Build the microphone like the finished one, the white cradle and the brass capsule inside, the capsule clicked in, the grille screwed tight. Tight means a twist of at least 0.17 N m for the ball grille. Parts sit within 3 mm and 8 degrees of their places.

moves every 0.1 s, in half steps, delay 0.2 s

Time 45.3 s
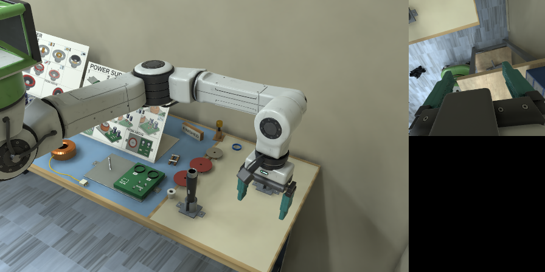C534 R538660414500600500584500445094e474609465

hold
E509501
E532505
E564510
E597514
E623518
E638520
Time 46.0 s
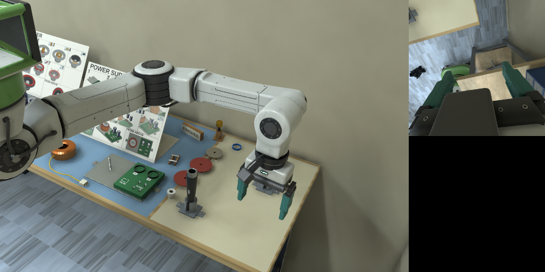C534 R538660414500600500584500445094e474609465

E639521
E627519
E603515
E568510
hold
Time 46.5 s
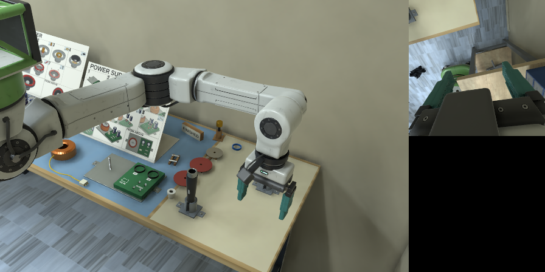C534 R538660414500600500584500445094e474609465

hold
hold
hold
hold
hold
hold
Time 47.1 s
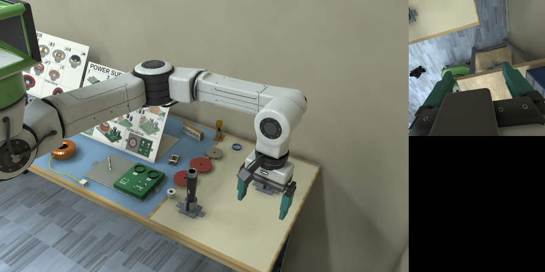C534 R538660414500600500584500445094e474609465

B501500500
B504501502
R500500500 B507502503
B511503505
B515503506
B518504508
B521505509
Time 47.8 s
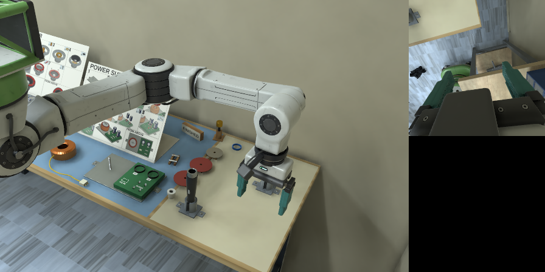C534 R539660420500600500584500446094e473609471

B524506510
B527507511
B530507513
B532508514
B534508514
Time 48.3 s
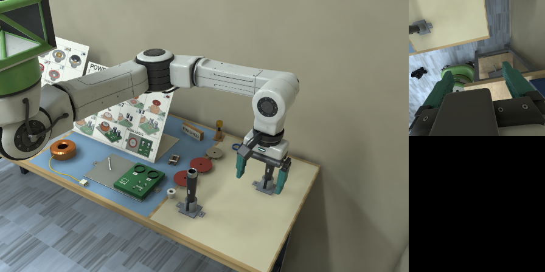C534 R540660439500600500586500450094e472609489

B535508515
B536509516
B537510516
B538510516
B539509517
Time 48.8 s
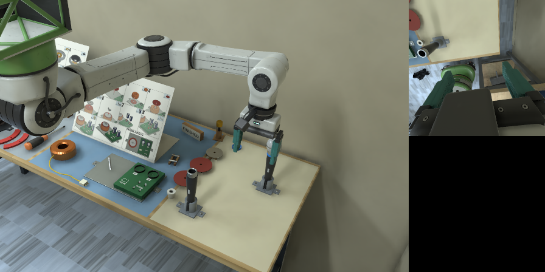C534 R539660471500600500589500455094e469609514

B539509517
B538509516
B536509515
B535509515
B534508515
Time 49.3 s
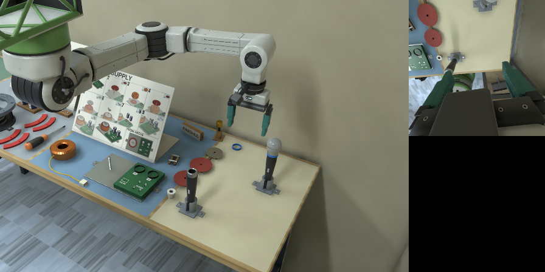C534 R537660500500600500592500460094e464609541

B533508514
B530507513
B527507512
B525506511
B522505509
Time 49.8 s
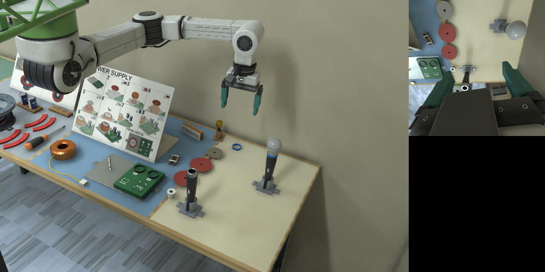C534 R533660528500600500594500466094e459609563

B519504508
B515504507
B512503505
B508502503
B504501502
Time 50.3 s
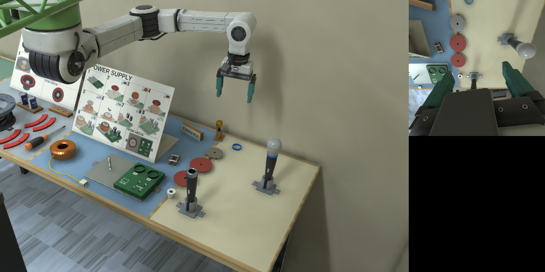C534 R531660542500600500595500468094e455609575

hold
hold
hold
R506520513504494500466
R511544527506488497500
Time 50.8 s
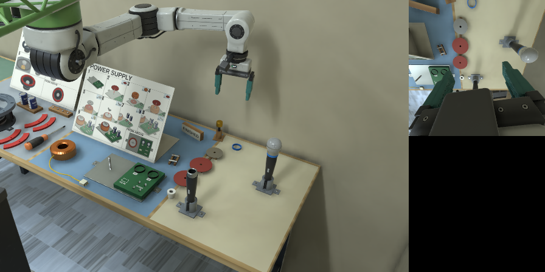C534 R531660544500600500595500469094e455609576

R517568540510484497500
R518582550512480497500
R520588556514476496500e509530493
R521590558514476498500e515530488
R522590556516476498500e515532486
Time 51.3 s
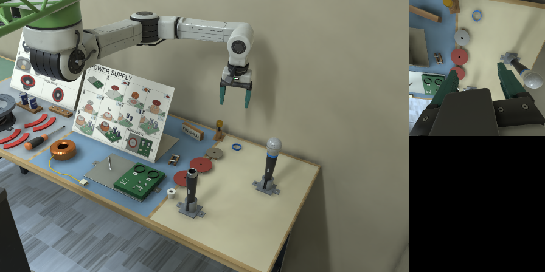C534 R535680557501599510599500487063e455617575

R520592556516476498500
R520588556514476498500
R520588556514476500500
R518590556514476500500
R518592554516476500500e543540455
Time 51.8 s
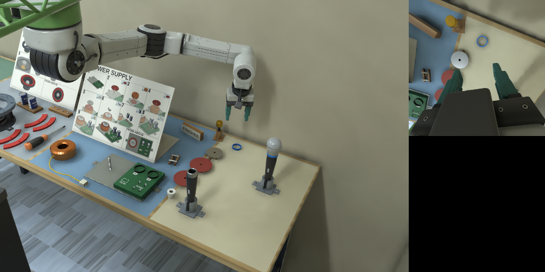C534 R540702570498598522600501507060e462627569

R515592547514476500500e545538449
R512590535514478502500
R504576520510486501500
R503554506506492499500
R500528502
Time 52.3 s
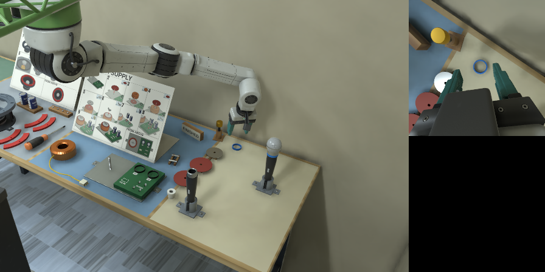C534 R544725581491594532597501526060e473638556

hold
hold
hold
hold
hold
R502498500
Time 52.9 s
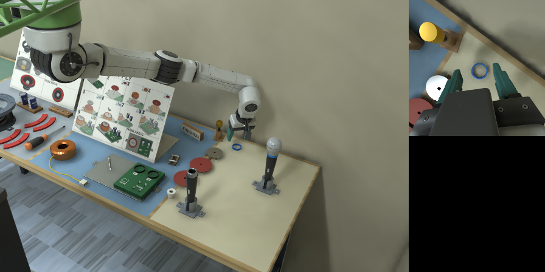C534 R544729581491594533596500527060e474640553

hold
hold
hold
R500522500
R502542500
R500548500500500502500
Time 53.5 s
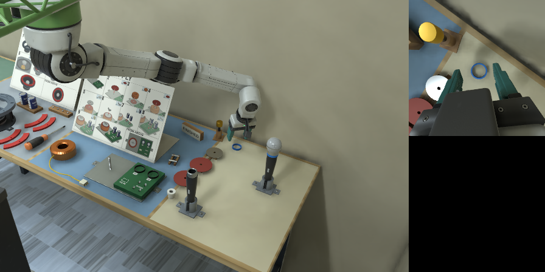C534 R544730581491594533596500527060e474641552

R500538500500500500474
R500524500500500500500
R500510500
hold
hold
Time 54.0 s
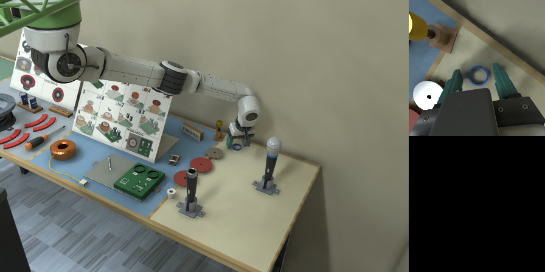C534 R544739581490594533596500527060e479646544

hold
hold
R500500500
hold
R500500500500500500495
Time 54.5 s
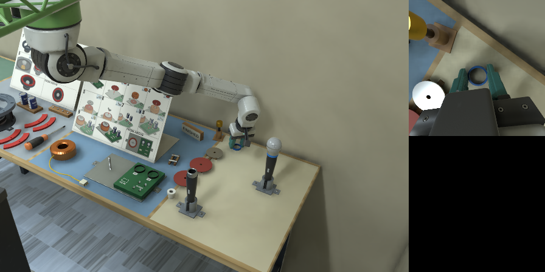C534 R544739581490594533596500527038e479646544

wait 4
R498500500
hold
hold
hold
R499478494500500500492
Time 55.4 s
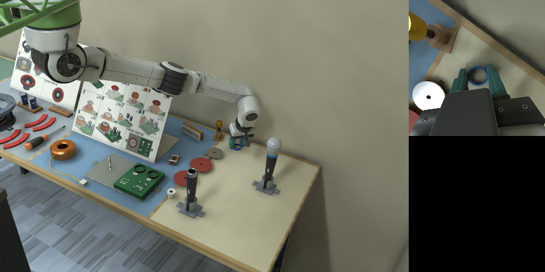C534 R544739581490594533596500527038e478646544

R497454488500502500500
R487444471500504500500e461466567
R474452449500504500500e455466565
R466454433500504500500
R459452422500506500500
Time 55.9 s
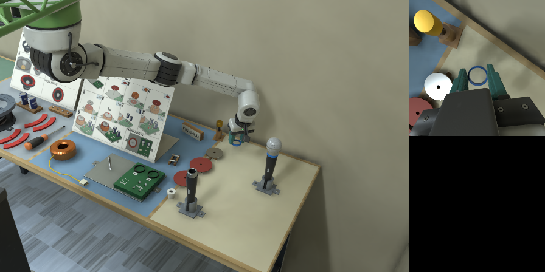C534 R541729575492594534597500525038e471640557

R456450414498506502500
R456450412498506502500e481472526
R458450412500508502500
R458448412500508500500
R458450410498506500500e499480508
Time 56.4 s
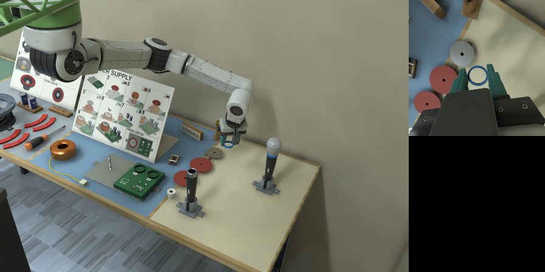C534 R530716554494594534598500519038e463633566

R460448412498506502500e508478501
R460448412500506502500e512480497
R460448412500508500500e515484492
R458450410500508500500e521484488
R456450410500506502500e526486483
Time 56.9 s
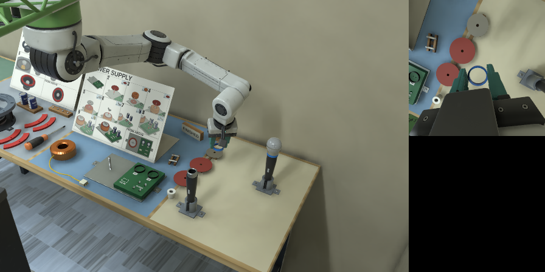C534 R519703531496594534599499512038e464628567

R458450412500506502500e530488479
R458450412498506500500e535484472
R458450412500506500500e545462467
R458450412500508502500e550454460
R461460418500508502500e551452452
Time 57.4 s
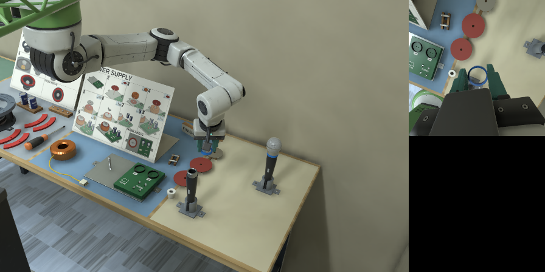C534 R506688505499594535600499505038e473622561

R464482428500506500500e545470451
R472508445500504500500e532494462
R482530468e516520478
R492534487498502500500e505520489
R500522496e500514498
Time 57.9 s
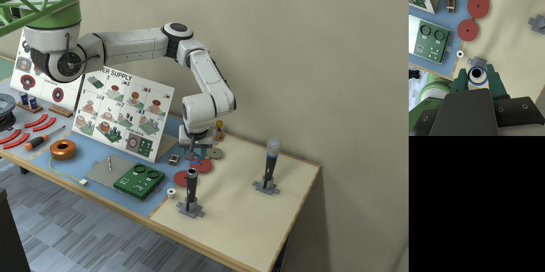C534 R499688491500594535600500501038e483617550

Re500500500
R500498500
hold
hold
R498514502
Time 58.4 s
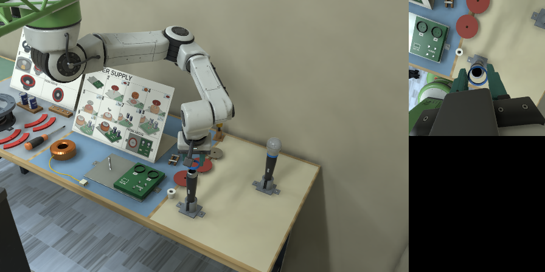C534 R499690491500594534600500501038e483618550

R496530504
R496536502
R498532500
R500528500
R500524500
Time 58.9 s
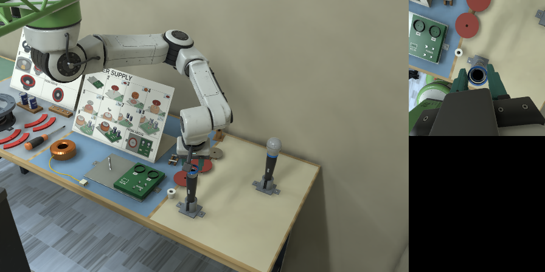C534 R498698491500594534600500501038e482623550

R498514500
hold
hold
R500500500500500500518
hold
hold
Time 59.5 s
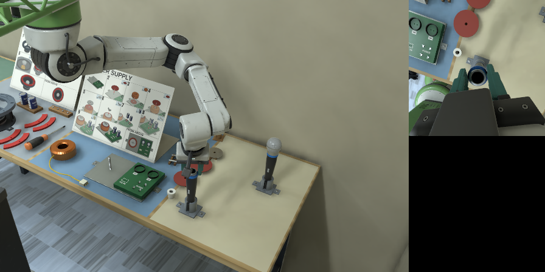C534 R498700491500594534600500501038e482625550

hold
hold
hold
hold
hold
R500486500500500500494
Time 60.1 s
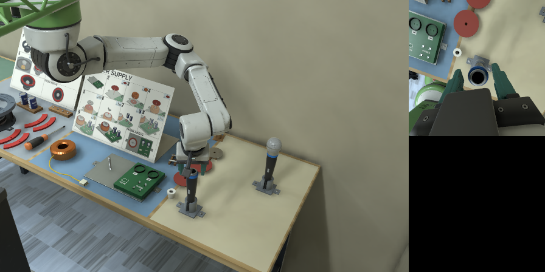C534 R498700491500594534600500501056e482625550

R500460500
R492438505492498501500e489462523
R477428513480492500500
R457448531472488499500
R437488547468486500500
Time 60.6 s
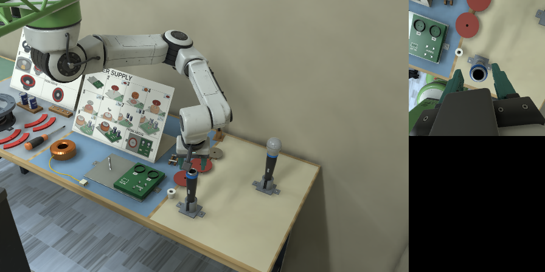C534 R497691492500595530600500502051e478619555

R433536550466486498500e368544597
R446572538470488497500e373558574
R464596524478490498500e400568541
R479606514e439566513
R489610509e469560495
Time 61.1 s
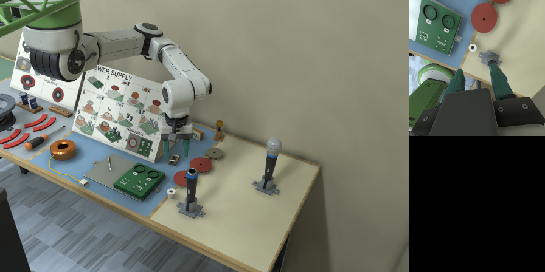C534 R483697502500600503599500513050e449630576

R496610502e487558487
R498596500e490550485
R500574500e494538487
R500544500e495522492
R500520500e498510496
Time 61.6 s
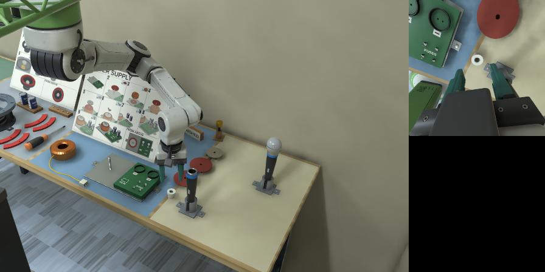C534 R481726504499600500599501515050e444644574

hold
R500498500
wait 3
R500498500
hold
hold
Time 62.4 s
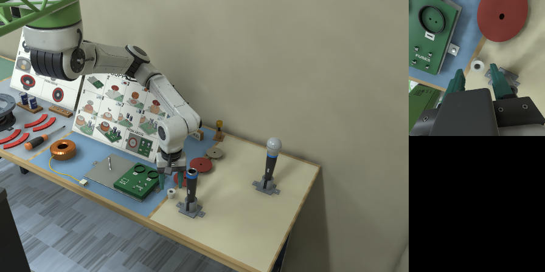C534 R481728504499600500599500515050e443646573

hold
R502516500
R502532500
R500536500
R500530498500500498475
R500518500
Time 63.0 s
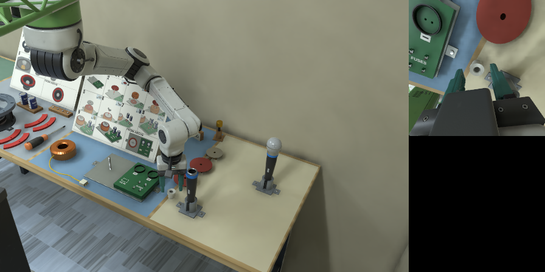C534 R481733504499600500599501515050e443649572

R500508500
hold
hold
hold
hold
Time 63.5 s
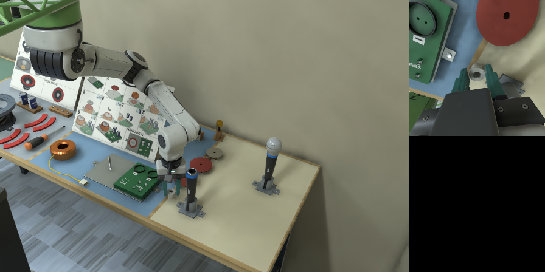C534 R481736504500600500599500515029e442650572

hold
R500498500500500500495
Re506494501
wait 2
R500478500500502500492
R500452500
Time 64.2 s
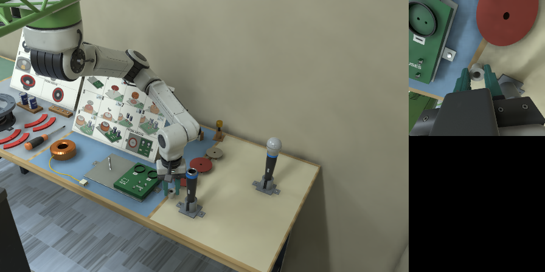C534 R481736504500600500599500515029e443649572

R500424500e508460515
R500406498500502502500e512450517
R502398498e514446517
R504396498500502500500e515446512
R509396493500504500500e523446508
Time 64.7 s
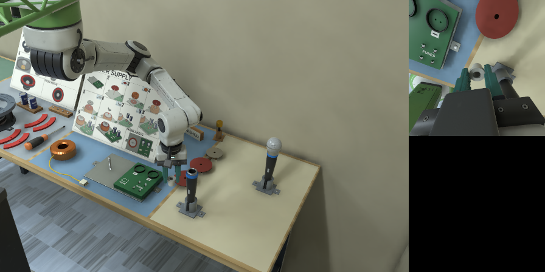C534 R481713504500600500599500513029e445639575

R515398486e530448501
R524402477500502502500e543450491
R535408470500502500500e552452482
R548418460500504500500e563456473
R553432454
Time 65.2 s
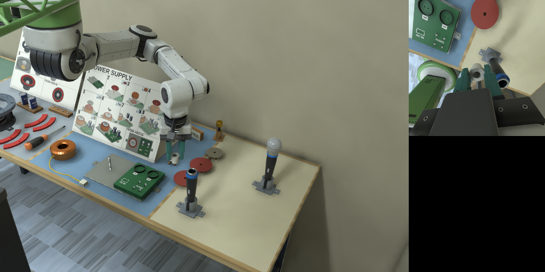C534 R486689499500600500599500510028e454625575

R551460454500502500500
R544490461500502500500
R528518477
R513532491
R502526498
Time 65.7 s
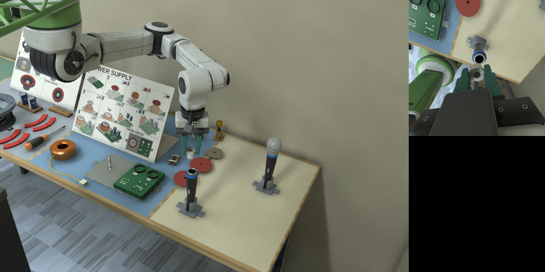C534 R498683489499600501600501508028e468622566

hold
hold
hold
R500520500500502500500
R500540500e498516498
R500546500
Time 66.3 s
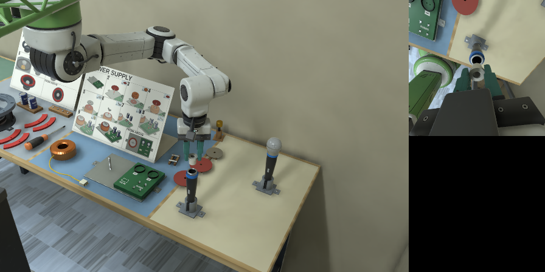C534 R498685489500600500600500508028e467625565

R500538500
R500534500
R500528500
R500516500
hold
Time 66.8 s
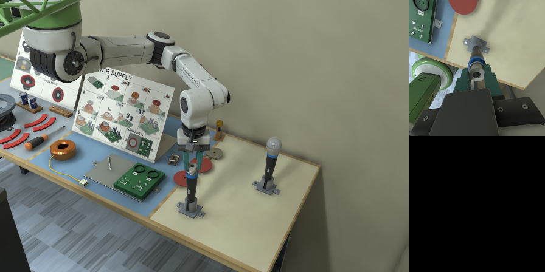C534 R498696489500600500600500507028e467630565

R500500500
hold
R500500500500500500517
hold
hold
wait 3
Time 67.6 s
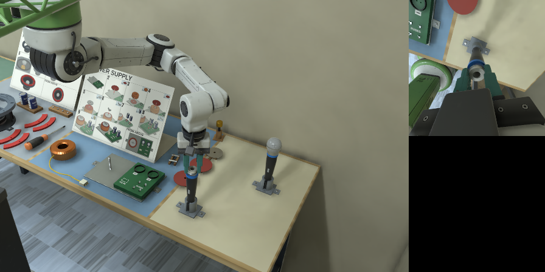C534 R498698489500600500600500507039e466631565

R500494498
R500474500
R500450504502502500500e505464508
R505438526504506500500
R511440549506510501503
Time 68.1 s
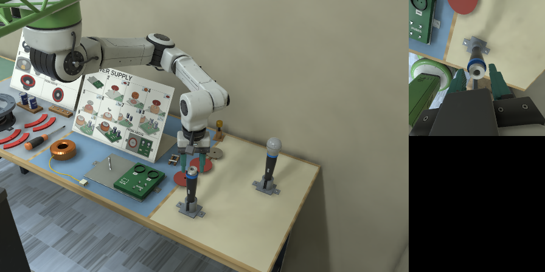C534 R498694489500600500600500507045e467627565

R519470576508514501500
R525500598508516499500e450476540
R528516608508514499500e444484540
R528518610508514499500e449482534
R528520608508516499500e455486527
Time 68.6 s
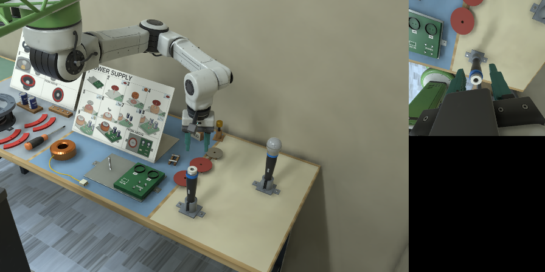C534 R504686510501600507600500495048e457619574

R526520610510516499500e458490523
R528518608510514499500e458492523
R528520608510514499500e464496518
R528520608508514499500e468494516
R528520608508516497500e469496513
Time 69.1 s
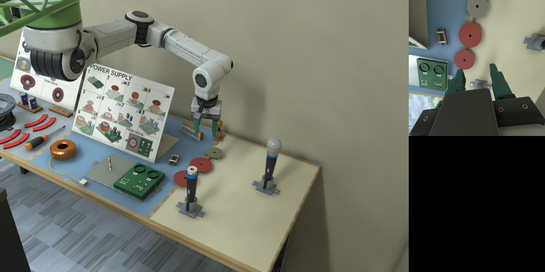C534 R510691536502599514599500483048e446617580

R528518608508516497500e473500511
R528518608510514497500e479502508
R528520606510514497500e485502506
R528520608510516497500e490504503
R528518608508516497500e494514501
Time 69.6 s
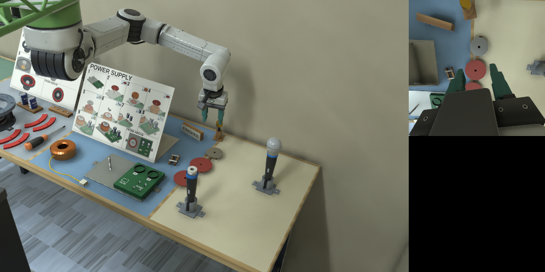C534 R518697565506598520595500469048e440617582

R528522604508514497500e498518498
R527536596508514495500e504526496
R523550580508514495500e507534493
R513554549506510497500e507538491
R506546521504506498500e505526493
